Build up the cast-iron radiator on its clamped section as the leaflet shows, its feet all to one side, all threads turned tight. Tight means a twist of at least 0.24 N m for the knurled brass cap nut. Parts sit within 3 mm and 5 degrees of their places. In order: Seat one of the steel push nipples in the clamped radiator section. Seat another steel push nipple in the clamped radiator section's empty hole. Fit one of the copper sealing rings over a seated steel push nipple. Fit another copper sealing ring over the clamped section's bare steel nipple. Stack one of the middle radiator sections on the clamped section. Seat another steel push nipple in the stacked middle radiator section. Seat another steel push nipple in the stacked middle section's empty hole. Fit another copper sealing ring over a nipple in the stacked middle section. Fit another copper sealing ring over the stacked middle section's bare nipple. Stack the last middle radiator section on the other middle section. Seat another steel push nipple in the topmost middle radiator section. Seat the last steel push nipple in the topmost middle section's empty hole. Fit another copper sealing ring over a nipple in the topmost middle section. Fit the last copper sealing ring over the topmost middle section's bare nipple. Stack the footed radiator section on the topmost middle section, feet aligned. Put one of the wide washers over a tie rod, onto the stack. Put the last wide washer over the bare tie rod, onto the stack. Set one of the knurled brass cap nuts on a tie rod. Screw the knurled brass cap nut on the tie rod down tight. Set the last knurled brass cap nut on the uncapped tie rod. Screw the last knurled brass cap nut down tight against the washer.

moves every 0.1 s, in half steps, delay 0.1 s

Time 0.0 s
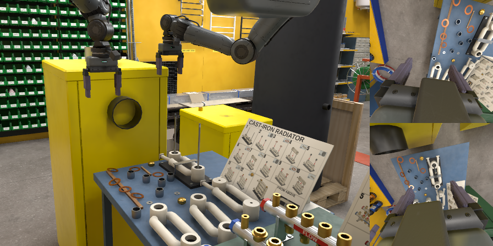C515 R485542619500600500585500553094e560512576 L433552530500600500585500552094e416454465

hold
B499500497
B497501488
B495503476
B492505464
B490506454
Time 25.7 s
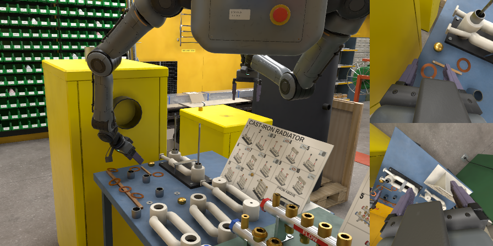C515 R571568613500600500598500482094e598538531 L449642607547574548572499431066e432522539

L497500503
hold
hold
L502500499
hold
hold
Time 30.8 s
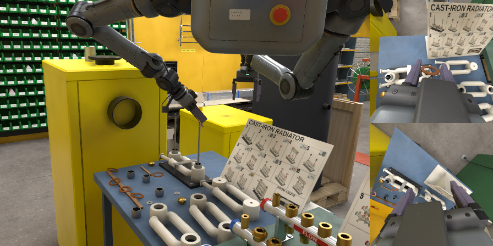C515 R571568613500600500598500482094e598539531 L521582574564574519528500404050e416489540

L493460498
L482490495
L473532493500500500500
L464568489
L457588489e507522504
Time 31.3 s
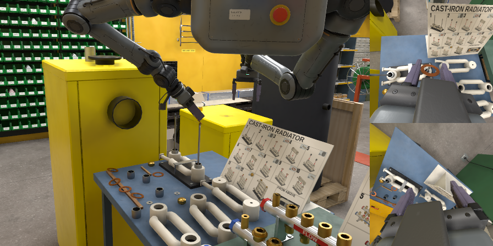C515 R571568613500600500598500482094e598539531 L518580573564574519528500404050e414487537

L457596487e510528507
L457596489e513534509
L457598487e517540510
L455596488e520542511
L455596488
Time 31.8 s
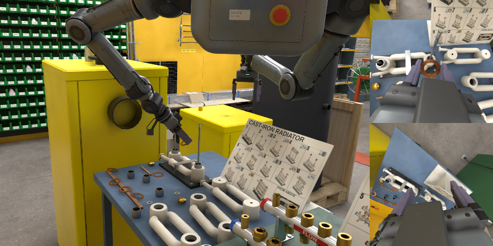C515 R571568613500600500598500482094e598539531 L506606570564574519528500404050e417495538

L457596489
L461594488
L468590490
L480576495
L489562499
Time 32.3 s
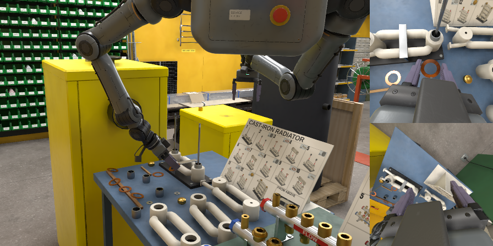C515 R571568613500600500598500482094e598539531 L495633567564574519528500404050e425510540

L491544498
L489526497
L484518496
L482516495e509510502
L484516494
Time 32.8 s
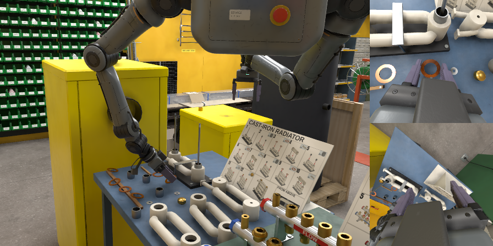C515 R571568613500600500598500482094e598539531 L492644566564574519528500404050e430519539

L484516496
L486518496
L489516497
L495512497
L498508499500500500516
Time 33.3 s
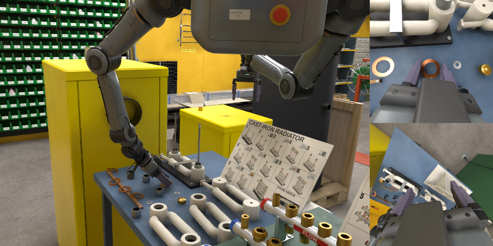C515 R571568613500600500598500482094e598539531 L488649565564574519528500404050e432522539

L500504500
hold
hold
hold
hold
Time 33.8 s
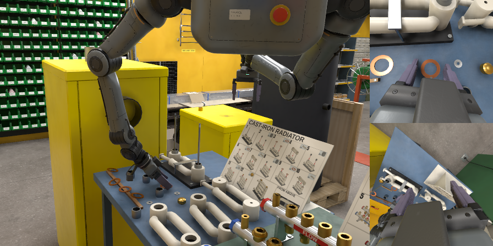C515 R571568613500600500598500482094e598539531 L488650565564574519528500404066e433523538

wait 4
L504502501
L507504502
L507502502
hold
hold
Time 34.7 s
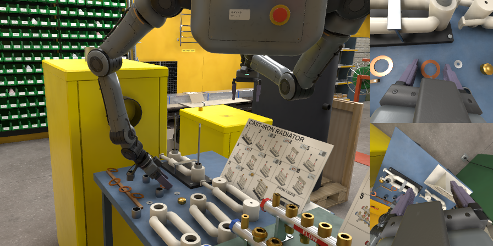C515 R571568613500600500598500482094e598539531 L488650565564574519528500404066e433523539

L504504501500498500482
hold
hold
hold
hold
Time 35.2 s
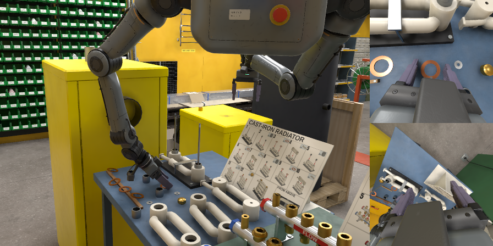C515 R571568613500600500598500482094e598539531 L488650565564574519529500404063e433523539

hold
L504504501502500499497
hold
hold
L504474501
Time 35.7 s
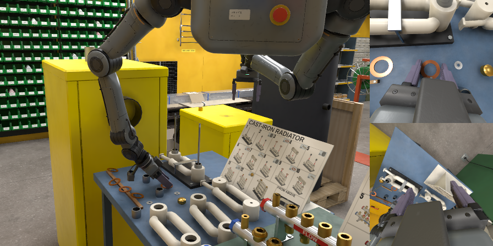C515 R571568613500600500598500482094e598539531 L489650565564574520529500404050e433523538

L509442502
L512416505
L521406507
L527402507e459426501
L529402508500502500500
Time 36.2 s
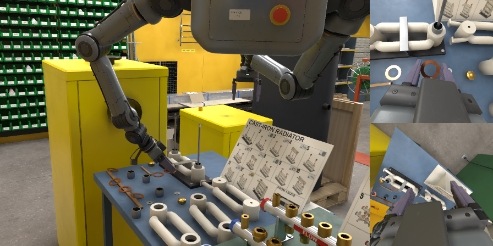C515 R571568613500600500598500482094e598539531 L492631566564575520529501404050e424510539

L529400508
L529400507
L529402507
L531402508
L534404511
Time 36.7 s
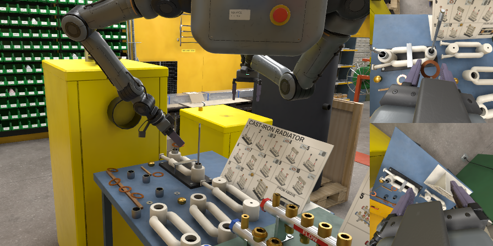C515 R571568613500600500598500482094e598539531 L500603568563575520529501404050e414492535

L541408512
L554416514
L565428517
L566448519
L557470517e518506541
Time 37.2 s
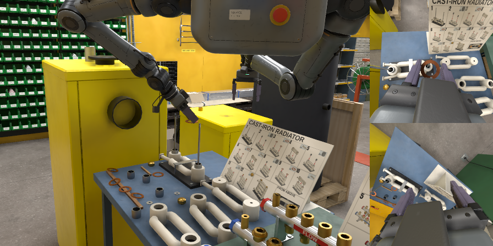C515 R571568613500600500598500482094e598539531 L515580572564575520529501404050e412485533

L536504511e518512536
L518528505
L506524500
L500508500
hold
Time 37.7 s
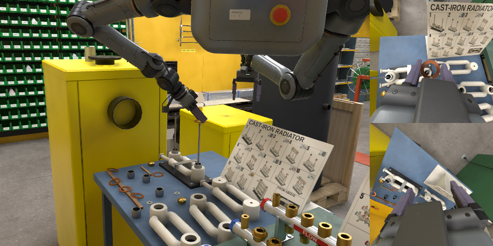C515 R571568613500600500598500482094e598539531 L522582574564575520529501404050e416489540

hold
L500530500
L499562502498502499500
L499582502
L498590501500500500500
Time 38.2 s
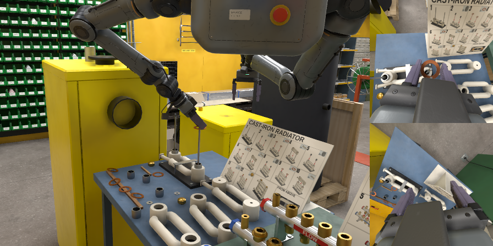C515 R571568613500600500598500482094e598539531 L521591574564574518528500404050e418492542

L499594498
L499594498
L498592501e538552518
L498588501e540550516
L500572500e534544509
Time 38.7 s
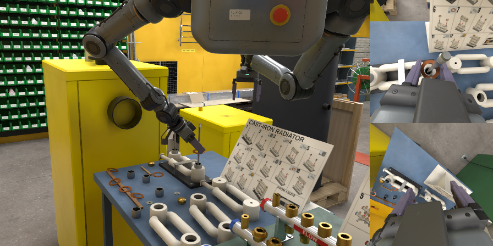C515 R571568613500600500598500482094e598539531 L521617574564574518528500404050e427506547

L499554498e526534503
L498530501
hold
hold
hold
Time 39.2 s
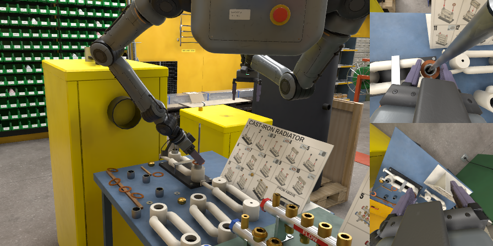C515 R571568613500600500598500482094e598539531 L521627574564574519528500404050e433514549

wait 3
L500506500
L500514500500498500500
L501518498
L500520500
L498516501
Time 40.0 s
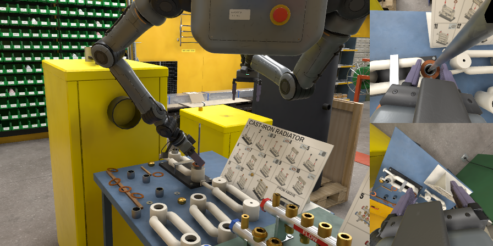C515 R571568613500600500598500482094e598539531 L521629574564574519529500404050e434515549

L500512500
hold
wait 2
L498500501500500500513
hold
L500500500
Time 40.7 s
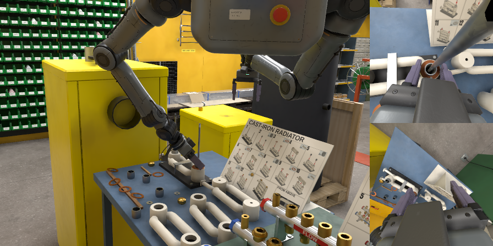C515 R571568613500600500598500482094e598539531 L521632574564574519529500404050e436517548

hold
hold
hold
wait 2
L478484496
L455468494500496500503
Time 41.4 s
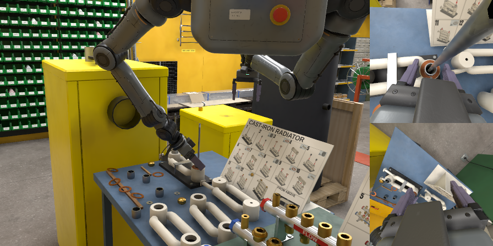C515 R571568613500600500598500482094e598539531 L521632574564574519529500404063e436517548

L429474507500488500500
L421492522502480499500e467474478
L419512537500472500500
L418526550500468500500
L417532552500466500500
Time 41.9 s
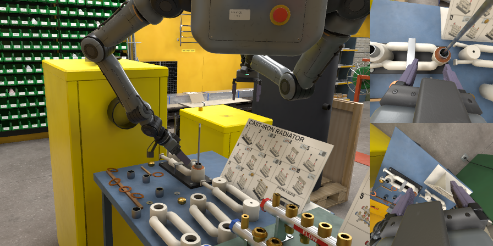C515 R571568613500600500598500482094e598539531 L503628578560574529543500410066e427510543

L418532550500466500500
L420530549502466499500
L427530545502470499500
L448534531500478500500
L472536518501488502500e522526504
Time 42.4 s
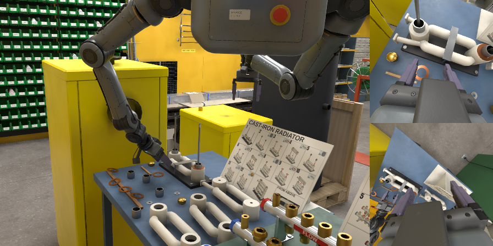C515 R571568613500600500598500482094e598539531 L481637592549574546568500427066e427515539

L490524507501494502500
hold
L498500499500500500500
hold
hold
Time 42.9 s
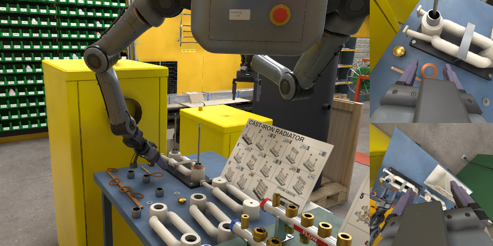C515 R571568613500600500598500482094e598539531 L477642594546574549573500431066e430519539

hold
hold
L500522500
L502540499
L503536497
L499524498
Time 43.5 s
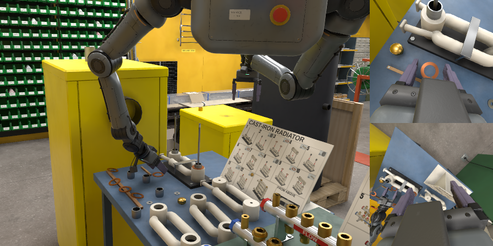C515 R571568613500600500598500482094e598539531 L477647594546574549572500431066e433523539

L496514501
L500508500
L500504500
L500504500498498501482
hold
hold
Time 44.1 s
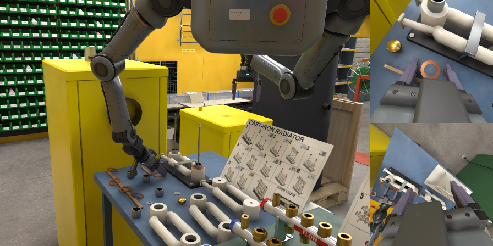C515 R571568613500600500598500482094e598539531 L477650594546574549573500431065e436526538

hold
hold
L501504502500500500496
hold
L502504499
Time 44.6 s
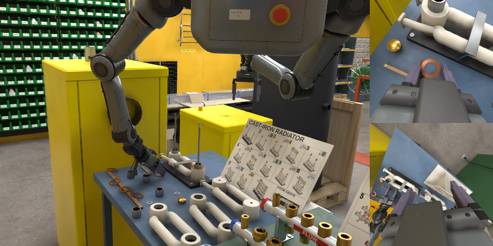C515 R571568613500600500598500482094e598539531 L477650594546574549573500432050e436526538

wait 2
L502474501
L505442503
L506418513500496500500
L511408518500492500500e452430505
L516402520500492500500e455426502
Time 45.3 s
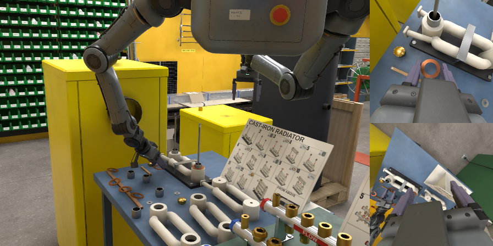C515 R571568613500600500598500482094e598539531 L478639595545574550574500433050e428517538

L517402522500492500500e461434494
L514402521499490498500e466440489
L516402520501490498500e469444486
L516402520500492500500e473446485
L517402522500492500500e477450486
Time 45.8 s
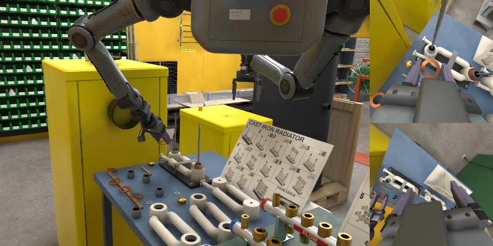C515 R571568613500600500598500482094e598539531 L482612601540574554580500440050e417499537

L518404526500490500500
L521406530500490500500
L527416538500490500500
L534426549500490500500
L538446548499492498500
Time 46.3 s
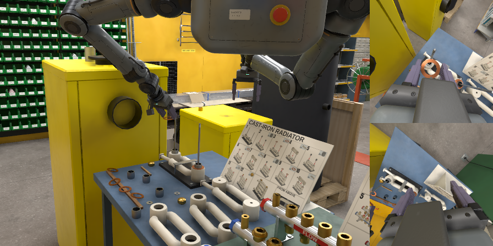C515 R571568613500600500598500482094e598539531 L487586609534574557585501448050e413487534

L532468541500494500500
L520502528500496500500
L511526516
L505524505
hold
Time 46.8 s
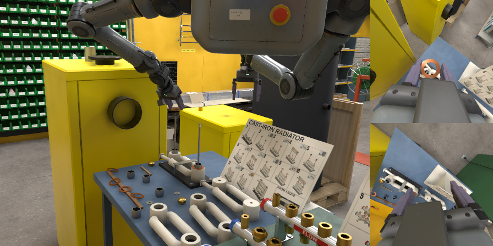C515 R571568613500600500598500482094e598539531 L494581618532574559588500452049e417490540

hold
hold
L495530497
L492562494
L495580495502498499500e519534516
